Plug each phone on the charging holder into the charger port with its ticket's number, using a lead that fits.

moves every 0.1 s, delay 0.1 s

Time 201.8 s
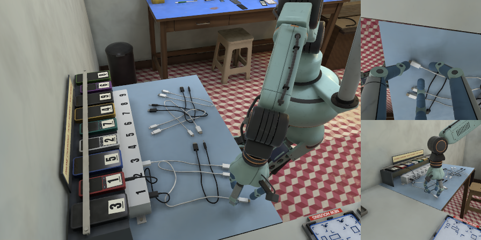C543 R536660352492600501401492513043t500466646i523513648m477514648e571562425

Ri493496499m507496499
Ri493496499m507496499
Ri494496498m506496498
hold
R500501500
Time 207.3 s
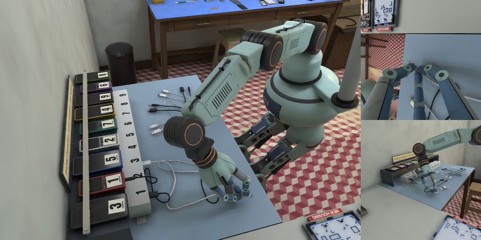C543 R534659352558581491420558512010t500478650i507498647m492498646e551592424

Rt500508498i484498492m515498492
Rt500516494
Rt500518492
Rt500518491i484497492
Rt500516492m515497492
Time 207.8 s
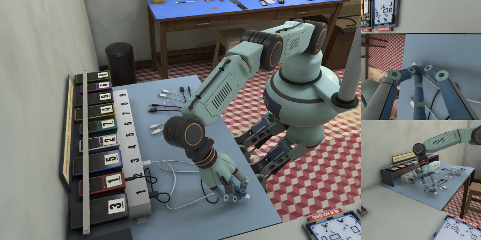C543 R534659352558581491420558512001t500489647i507499647m492499647e551592424

Rt500506498i484495491
Rt500500501i484493490m515495491
hold
Rt500499501
hold
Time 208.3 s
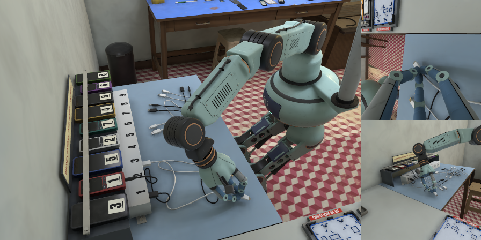C543 R534659352558581491420558512000t500492647i507501648m492500647e551592424

hold
Rt500505497i494500497m508501497
Rt500512494i486495492m516497492
Rt500518490i478491485m523492485
Rt500518489i476488482m525490482
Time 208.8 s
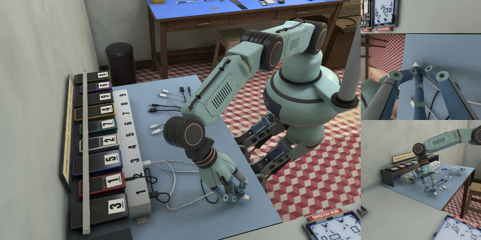C543 R534659352558581491420558512000t500492647i506501647m491501647e551592424

Rt500516490m524490483
Rt500512493i482490487m519493488
Rt500509495i486491491m515494491
Rt500510495i486490491m516493491
Rt500511494i485490489m517492489
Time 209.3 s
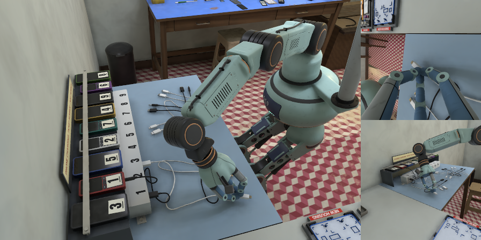C543 R534659352558581491420558512000t500494646i504504647m493502647e551592424

Ri484489488m518492488
Rt500513492i483489487m519491487
Ri482488486
Rt500514492i481488486m521490486
Rt500515491i480487484m522490484
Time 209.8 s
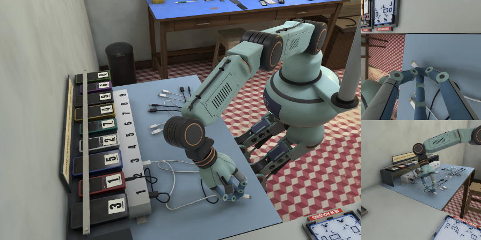C543 R534659352558581491420558512000t500493646i504503647m493502647e551592424

Rt500516491i479487484m523489484
Rt500516490i478486483m523489483
R500501500500500501500
R502506500500500503500
R504510500501500504500
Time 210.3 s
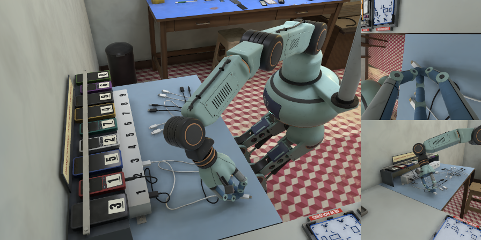C543 R534659352557582491419558512000t500494646i503503647m493502647e551591424

R504511500501500504500
R503509499500500504500
hold
hold
hold
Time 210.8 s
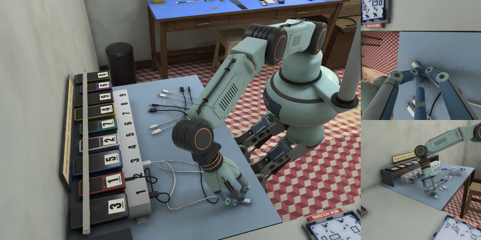C543 R535664352552585492416552513000t500494646i503503647m493502647e553587424

Rt500514492i481487485m521490485
Rt500500497i496496493m507498493
Rt500480500i517508499m486510499
Rt500474501i527515500m476516500
Rt500475502
hold
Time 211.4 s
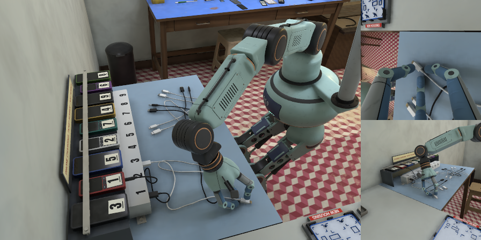C543 R535664352552585492416552513032t500473646i520511645m480511645e553587424

Ri511507501m489507501
Ri509506501m491507501
Ri508506502m491507502
Ri507506502m492507502
Ri506506502m493508502
Ri506506502m493508502
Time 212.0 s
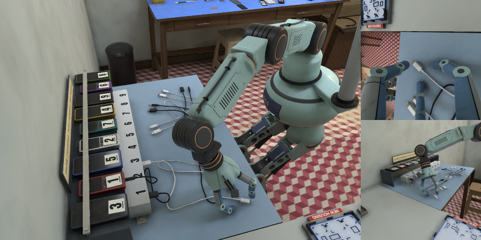C543 R535663352552585491416552513054t500464647i531516646m470516645e553587424

R500503500501500501500i506507502m493508502
R501502501501500503500m493508502
R501500501501500506500m494508502
R501498500502500509500i505507502m494508502
R501496499502500510500m496506502
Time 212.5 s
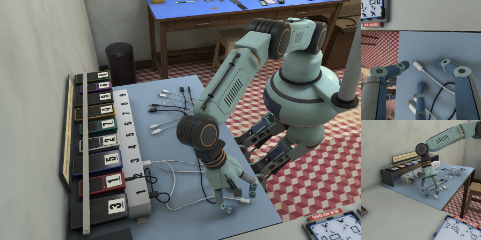C543 R535662352546588492413547513060t500464647i534519647m466519647e554583424

R501493500502500511500i501503501m498504501
R501488500502500512500i498498500m502499500
R502484500502500512500i496495499m505495499
R501486500502499510500i495495499m505494499
R500493500501499506500i497497499
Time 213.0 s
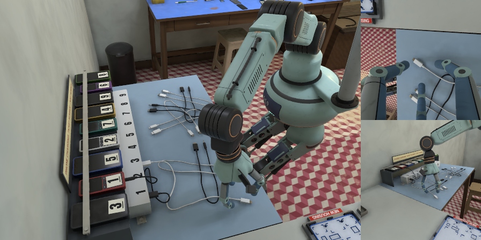C543 R535657352527596495405527515061t500464647i534520648m466521648e561571426

R500498500m502498499
hold
hold
R502502499501501506500
R503505499503502511500
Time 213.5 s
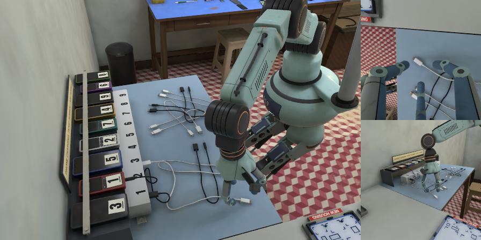C543 R535656352522597496404523514056t500464647i532518647m469518647e562569426

R504505499503502514500
R504506499503501514500
R504505499503501514500
R504505499503501513500
R502503499501501509500
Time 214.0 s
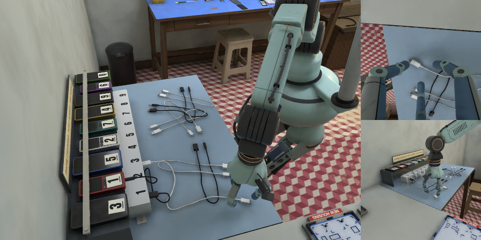C543 R536659352497600501402497518056t500464647i532518647m469518646e569564425

hold
hold
hold
Rt500502500i493496500m506496501
Ri496497502m504497502
Ri496497502m504497502
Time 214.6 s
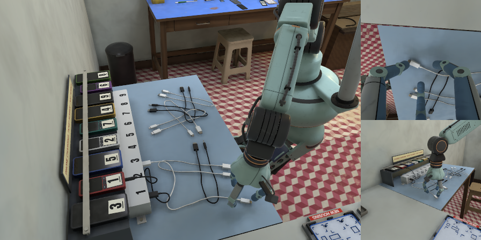C543 R537660351492600501402492518055t500465647i531518647m470518647e571562425

Ri495497501m505498501
Ri494497501m506497501
Ri493496500m506497500
Ri493496499m507496499
Ri492495498m508495499
